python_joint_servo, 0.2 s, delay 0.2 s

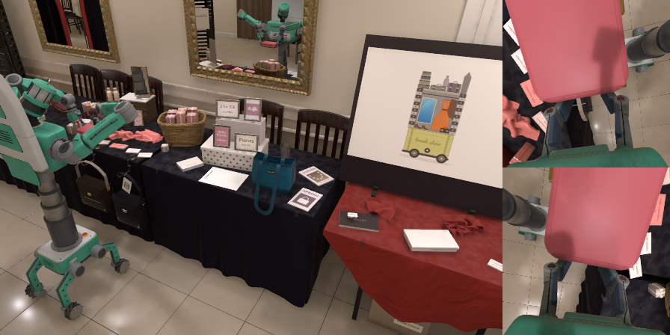R joints 125 35 66 119 -62 -59 164, 402 -104 267, 0 27 -96, 100 0 0, 45. L joints 130 32 60 119 123 55 -20, 403 102 267, 0 -27 -96, -100 0 0, 44. Torso joints 291. Base. Camera -1076 -1956 1345, 76 39 -52, 46 -89 -1
right.servo_j([2.182, 0.609, 1.152, 2.085, -1.077, -1.037, 2.859])
right.gripper.move(0.045)
left.servo_j([2.268, 0.561, 1.051, 2.075, 2.142, 0.968, -0.341])
left.gripper.move(0.044)
torso.move(0.291)
base.move(0.000, 0.000, 0.000)

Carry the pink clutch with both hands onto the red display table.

right.servo_j([2.181, 0.605, 1.157, 2.086, -1.076, -1.033, 2.856])
right.gripper.move(0.044)
left.servo_j([2.268, 0.559, 1.055, 2.075, 2.144, 0.961, -0.337])
base.move(-0.002, -0.007, 0.000)
